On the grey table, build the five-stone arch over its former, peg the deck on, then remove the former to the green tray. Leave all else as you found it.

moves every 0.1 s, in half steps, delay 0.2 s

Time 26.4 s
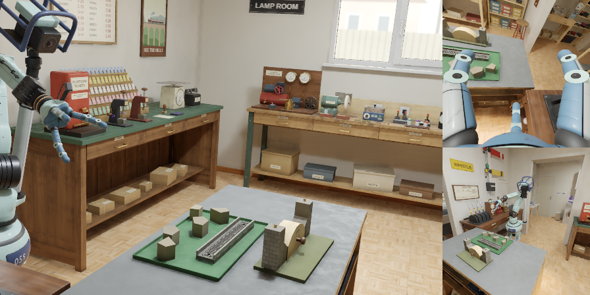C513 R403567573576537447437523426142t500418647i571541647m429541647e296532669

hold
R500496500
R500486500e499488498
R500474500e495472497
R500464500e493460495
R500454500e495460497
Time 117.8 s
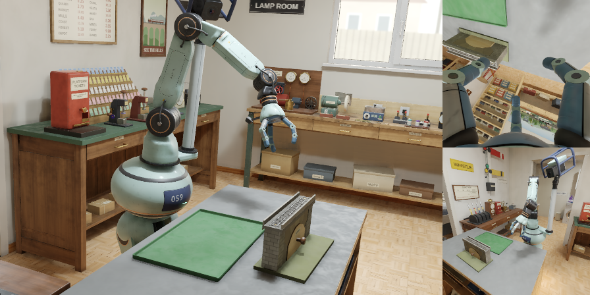C513 R554585670524586454573516567100t500442647i550529647m450529647e466486704

R496500542492458506500
R497500528494472505500
R499500514497486503500
hold
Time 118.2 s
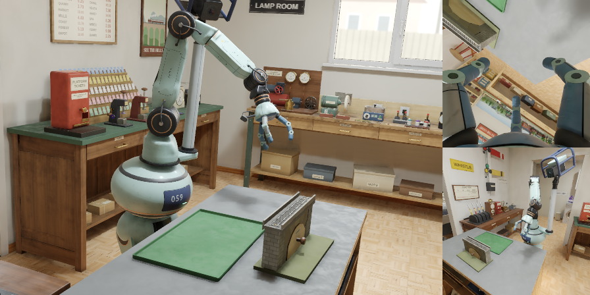C513 R554585681534584458541526587100t500442647i550529647m450529647e459485706

R501500502500498500500
hold
hold
hold
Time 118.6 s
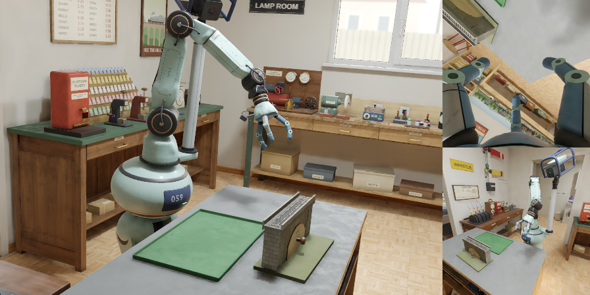C513 R554585683536584459535528589100t500442647i550529647m450529647e459485706

B500501499
B497501495
B494502491
B490504486
B487505481
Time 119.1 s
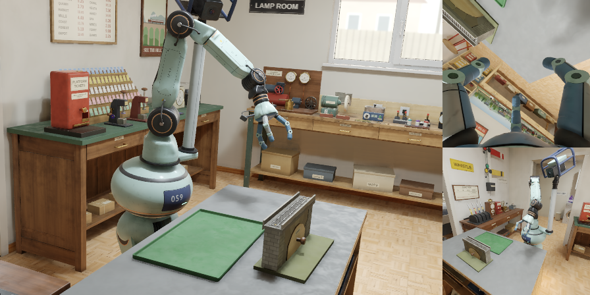C513 R553585683536584459536528589100t500442647i550529647m450529647e458485706

B484506476
B481508472
B478509467
B475510462
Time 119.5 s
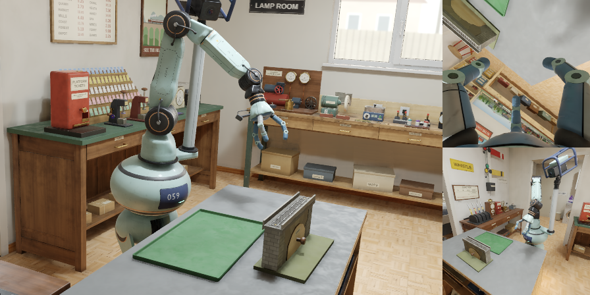C513 R548585682533584457541528587100t500442647i550529647m450529647e455485711

R498500501 B472512458
B470513454
B468514450
B464515445
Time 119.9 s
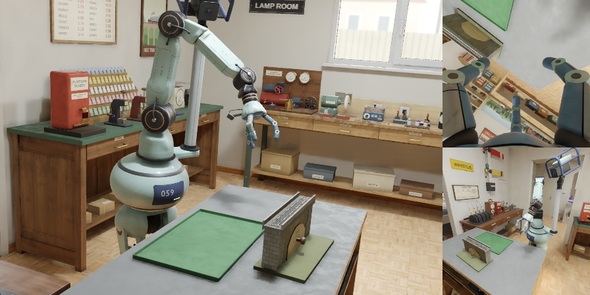C513 R540585681529584454550528582100t500442647i550529647m450529647e450485721

B462517442
B460518440
B457519435
B456519433
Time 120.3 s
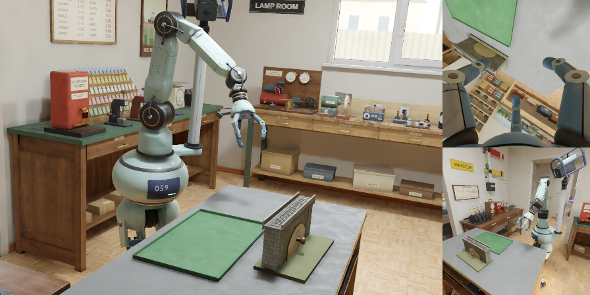C513 R525585682520584449564528571100t500442647i550529647m450529647e445485735

B454521429
B452522427
B451522425
B449523421
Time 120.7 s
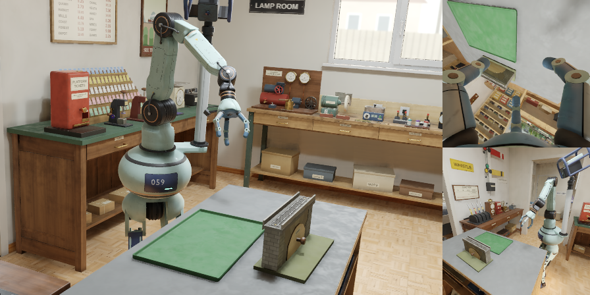C513 R509585686509584446578528556100t500442647i550529647m450529647e442485755

B448524420
B447525418
B447525418
B446525417
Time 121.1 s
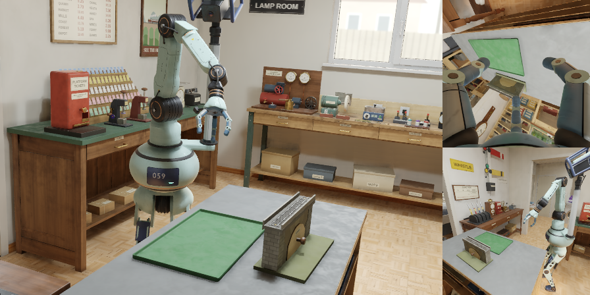C513 R493585695495584446589528536100t500442647i550529647m450529647e444485777

B445525415
B445525415
B444526413
B444526414
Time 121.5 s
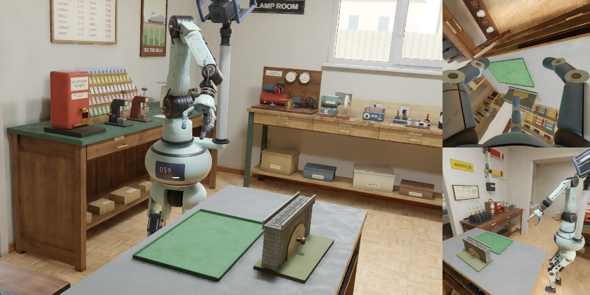C513 R478585709482584449595528512100t500442647i550529647m450529647e451485800

B444526415
B444526413
B445526415
B446525417
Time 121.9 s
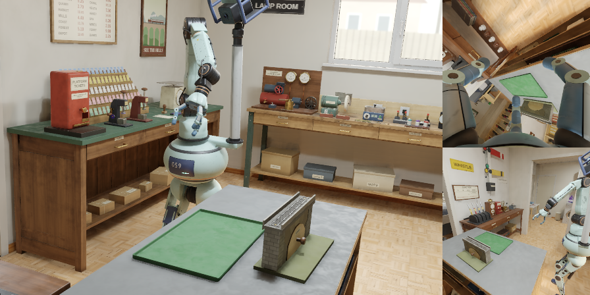C513 R467585726469584455595528487100t500442647i550529647m450529647e465485821

B447524419
B448524420
B450523423
B451522425
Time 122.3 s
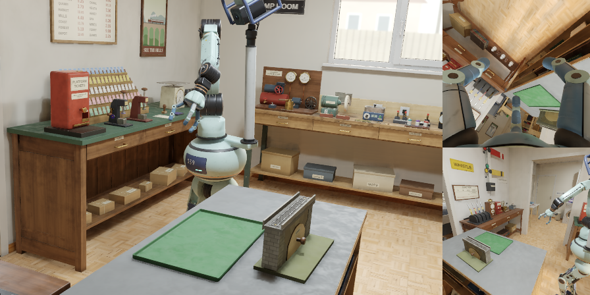C513 R461585745459584465588528463100t500442647i550529647m450529647e484485838

B452522426
B454521429
B455520432
B457519435
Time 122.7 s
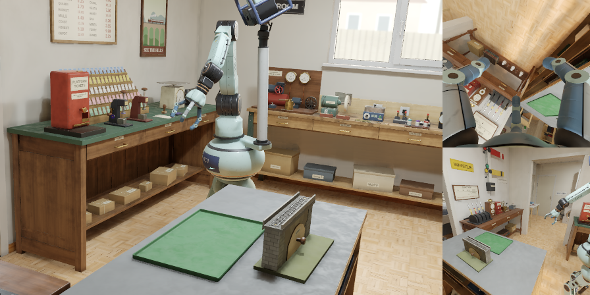C513 R460585763452584475578528444100t500442647i550529647m450529647e503485848

B459518437
B463516442
B464515444
B466514449
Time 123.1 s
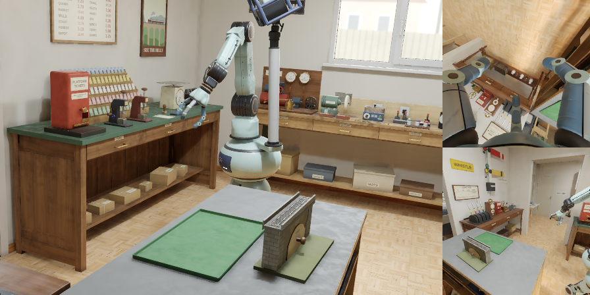C513 R462585778448584485565528430100t500442647i550529647m450529647e522485853

B469513454
B472512457
B475511462
B477509466
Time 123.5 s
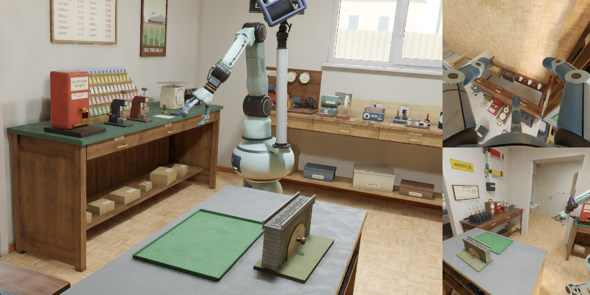C513 R465585788446584493555528421100t500442647i550529647m450529647e537485854

B480508470
B483506475
B487505480
B490504486
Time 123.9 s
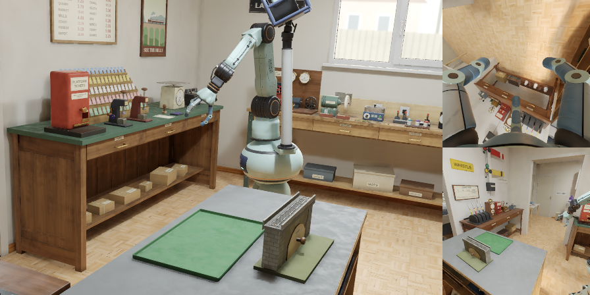C513 R469585796446584499545528415100t500442647i550529647m450529647e547485854

B493503490
B497501495
B498501498
B496502499
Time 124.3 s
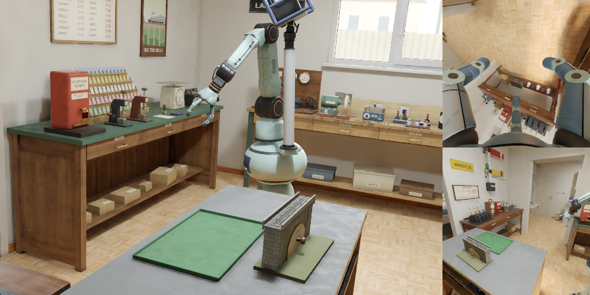C513 R471585799445584501542528414100t500442647i550529647m450529647e552485853

B492504498
B487506496
B483509495
B479511494
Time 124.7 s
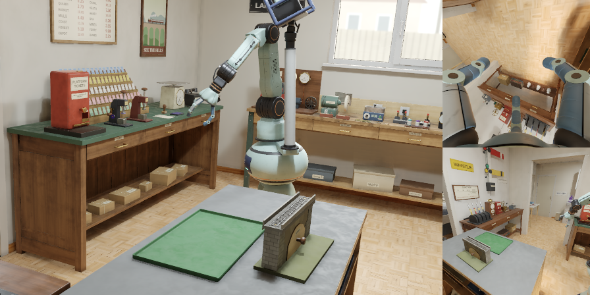C513 R472585799446584501541528413100t500442647i550529647m450529647e553485852

B475513492
B471515491
B467517490
B463519489
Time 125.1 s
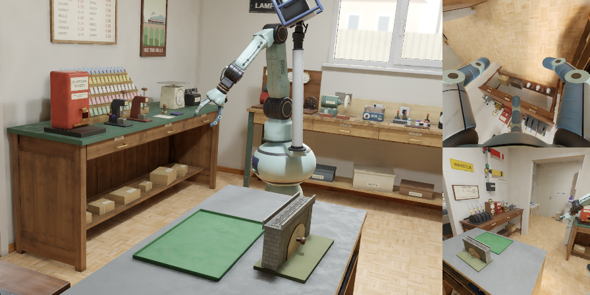C513 R481585796446584503539528413100t500442647i550529647m450529647e563485849

B460521488
B457523487
B454525487
B450526486
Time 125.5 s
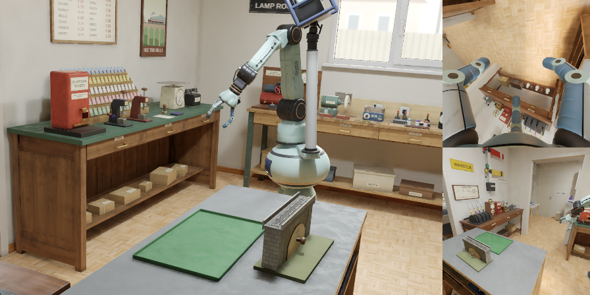C513 R495585793446584504537528411100t500442647i550529647m450529647e579485842

B447528484
B446529484
B444530483
B441531482
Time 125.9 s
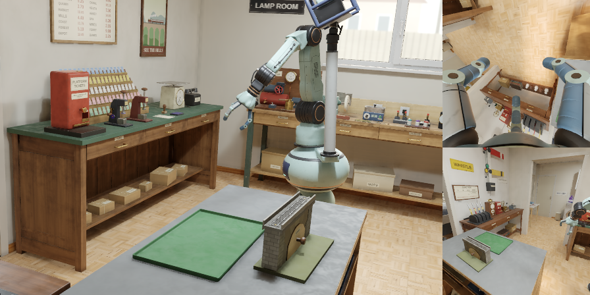C513 R518585786446584507532528410100t500442647i550529647m450529647e601485832

B439533482
B438533482
B437533481
B435534481
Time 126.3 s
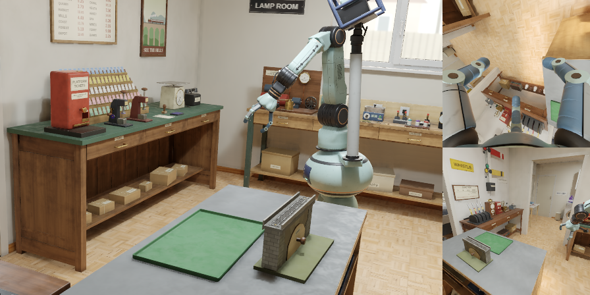C513 R541585777446584510527528408100t500442647i550529647m450529647e627485819

B436534481
B434536480
B434535480
B435535481
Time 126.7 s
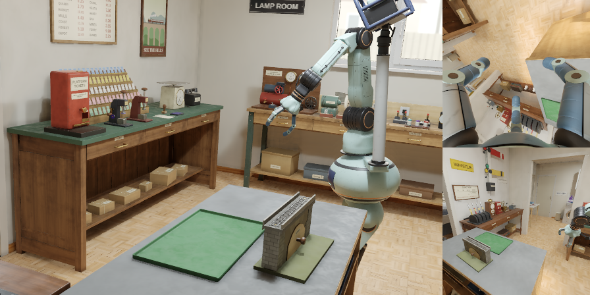C513 R566585767447584513522528407100t500442647i550529647m450529647e654485804

B436534481
B437534481
B438533481
B438533482
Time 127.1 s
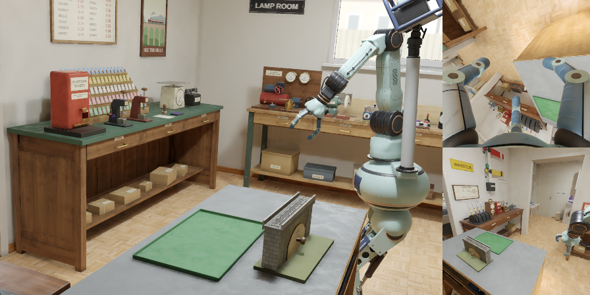C513 R591585754448584516516528405100t500442647i550529647m450529647e681485786

B440532483
B441531482
B443530483
B445529484
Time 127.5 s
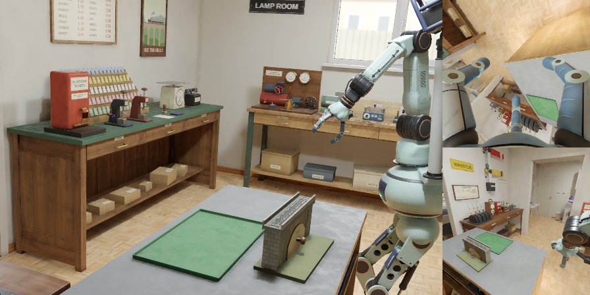C513 R613585741449584519511528405100t500442647i550529647m450529647e705485767

B449527485
B452526485
B455524486
B458522488
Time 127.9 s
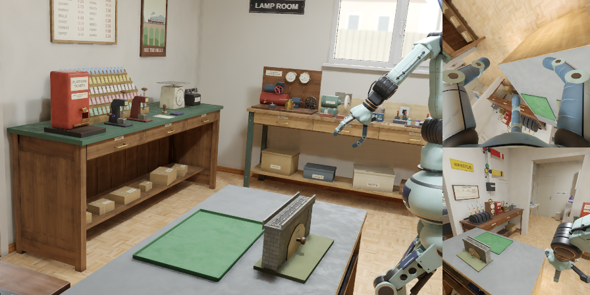C513 R632585728450584522506528404100t500442647i550529647m450529647e726485750

B460520489
B463519489
B469517490
B472515492
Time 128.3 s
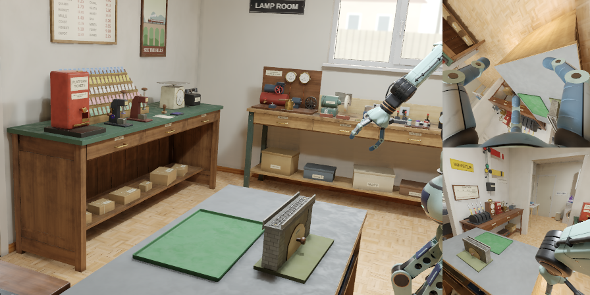C513 R646585718451584523503528404100t500442647i550529647m450529647e741485736

B476513493
B480510494
B484508495
B488506497
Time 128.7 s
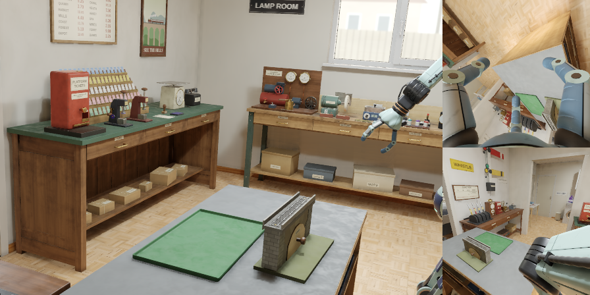C513 R655585711451584525500528404100t500442647i550529647m450529647e751485726

B492504498
hold
B500501499
B501503500
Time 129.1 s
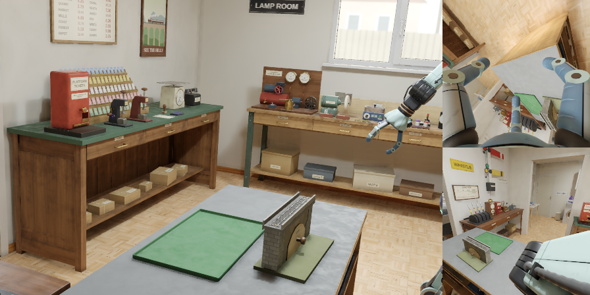C513 R659585708452584525499528404100t500442647i550529647m450529647e755485722

B501506500
B500508500
B501511500
B501513500
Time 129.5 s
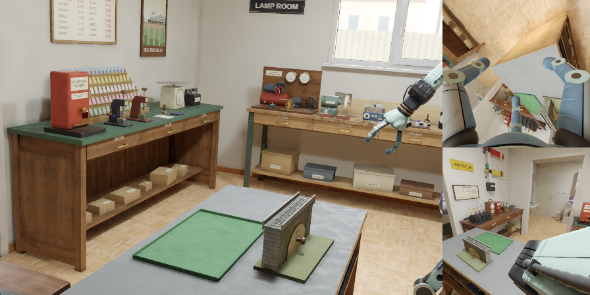C513 R658585708452584525499528404100t500442647i550529647m450529647e755485720

B502515500
B502517500
B502520500
B503522500
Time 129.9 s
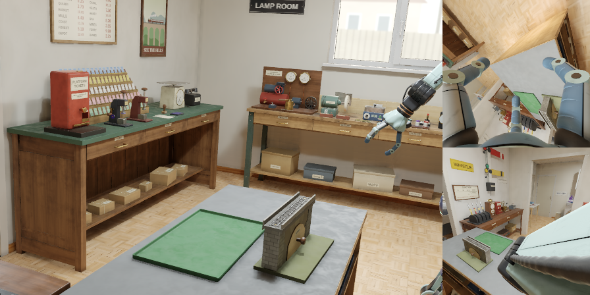C513 R655585702452584525499528404100t500442647i550529647m450529647e753485716

B503523500
B503525500
B503528500
B504529500
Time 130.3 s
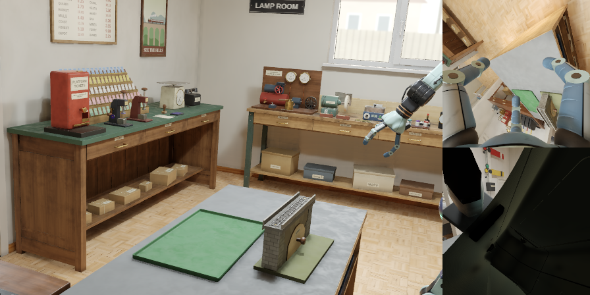C513 R651585693452584525499528404100t500442647i550529647m450529647e748485707

B504531500
B504533500
B504534500
B505534500
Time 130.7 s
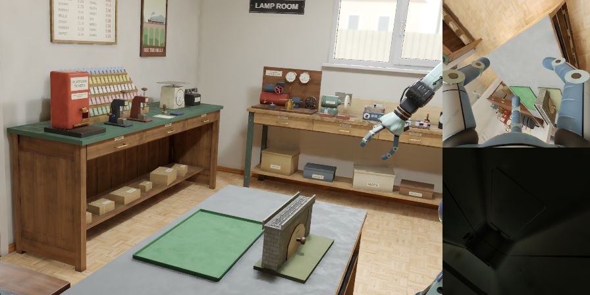C513 R645585682452584525499528404100t500442647i550529647m450529647e743485696

B505536500
B505537500
B505538500
B505539500
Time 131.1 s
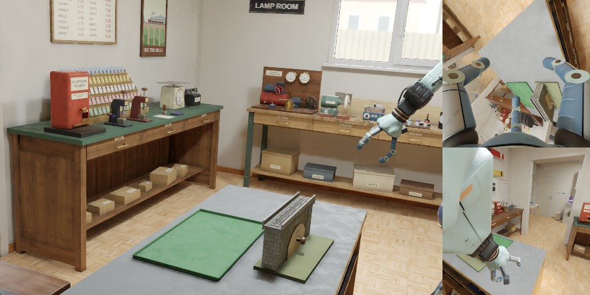C513 R638585668452584525499528404100t500442647i550529647m450529647e736485682

B505540500
B504539500
B505540500
B505540500
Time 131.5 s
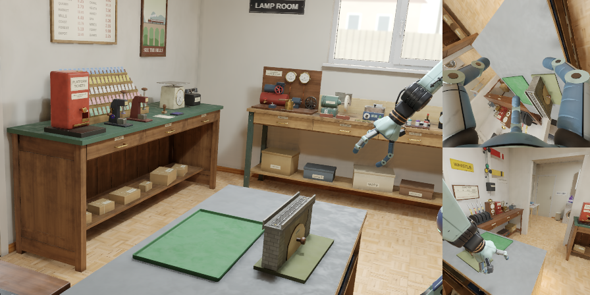C513 R630585652452584525499528404100t500442647i550529647m450529647e728485667

B505539500
B505540500
B505540500
B505540500
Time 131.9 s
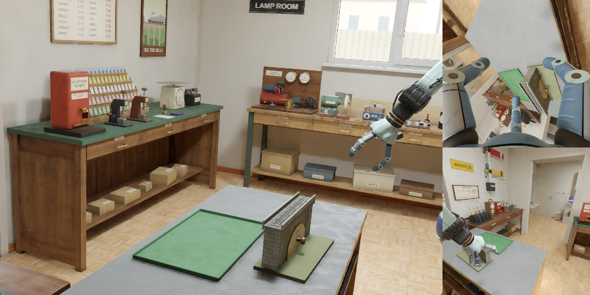C513 R622585637452584525499528404100t500442647i550529647m450529647e720485651

B505539500
B505538500
B505536500
B504535500
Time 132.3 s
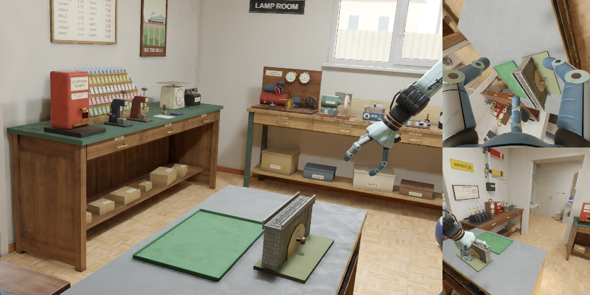C513 R614585621452584525499528404100t500442647i550529647m450529647e712485636

B504534500
B504533500
B504531500
B504530500
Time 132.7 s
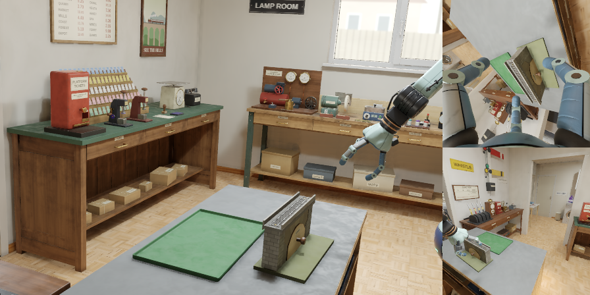C513 R607585607452584525499528404100t500442647i550529647m450529647e705485621

B504529500
B503527500
B503525500
B503522500
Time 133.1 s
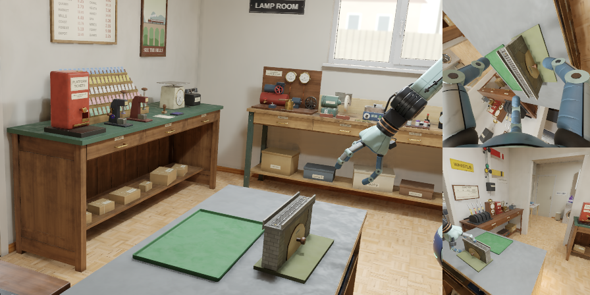C513 R601585595452584525499528404100t500442647i550529647m450529647e699485609

B503520500
B502519499
B502517499
B502514500
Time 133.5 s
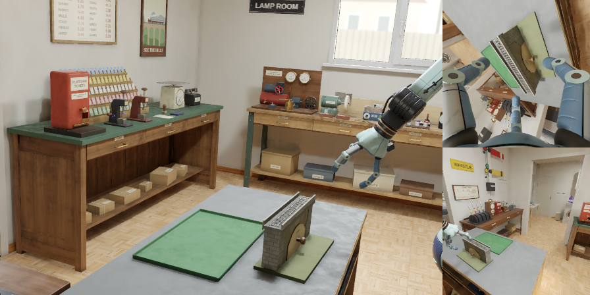C513 R597585587452584525499528404100t500442647i550529647m450529647e694485600

B502511501
B501509500
B501508500
B500505500
